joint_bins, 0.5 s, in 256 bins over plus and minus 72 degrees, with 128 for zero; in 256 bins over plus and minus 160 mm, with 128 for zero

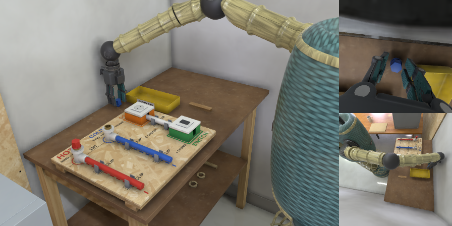R joints 105 17 41 60 -51 -63 39, 968 -183 38, -1 -1 -100, -22 -98 1, 45. Torso joints 616. Base. Camera 10 809 739, 48 -72 -50, -84 -54 -3

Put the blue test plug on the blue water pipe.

128 128 128 127 128 128 128 10 128 128 128 128
